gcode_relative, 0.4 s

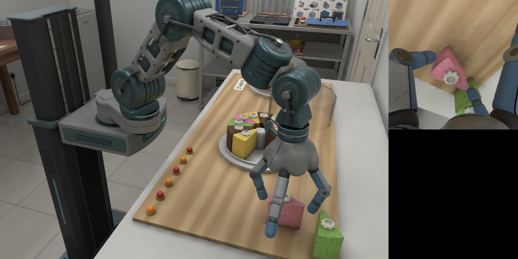R 629 -251 82, 7 -1 -100, 99 -16 7, 87, tips 0 -53 158, 124 0 138, 0 53 157, -124 0 138. Base. Camera 622 -848 574, -29 82 -49, 94 33 0

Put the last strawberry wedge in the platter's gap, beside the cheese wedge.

G91 G1 X0.0 Y-0.2 Z-2.1 A0.0 B0.0 C0.0 S78.3
M100 (thumb) 0.0 5.1 0.0
M100 (middle) 0.0 -5.3 0.0
